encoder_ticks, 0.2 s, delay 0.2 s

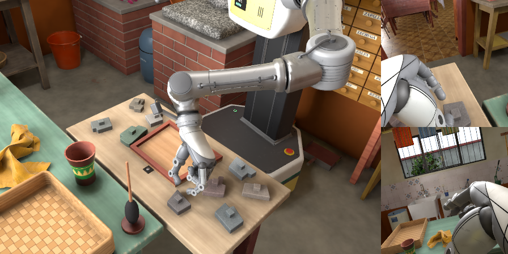R joints 40 60 -11 144 -138 68 -81, 512 -101 1009, 42 75 -52, 89 -23 38, 104, tips 9 -10 133, 25 112 135, 7 113 135, -11 113 131. L joints 66 60 -69 81 -137 93 -34, 713 433 731, 45 8 -89, 18 -98 0, 13, tips 16 -30 122, 18 -71 123, 6 -47 80, -11 -43 71. Torso joints 542. Camera 1040 878 1365, -47 -62 -63, -81 58 4
2507,2732,1923,3686,482,2820,1124,104,9,-10,133,25,112,135,7,113,135,-11,113,131,2794,2733,1264,2974,488,3106,1662,13,16,-30,122,18,-71,123,6,-47,80,-11,-43,71,542

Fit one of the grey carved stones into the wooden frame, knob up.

2507,2732,1923,3686,482,2819,1124,104,9,-10,133,25,112,135,7,113,135,-11,113,131,2791,2729,1263,2965,484,3098,1661,13,16,-30,122,18,-71,124,6,-47,80,-12,-43,72,542
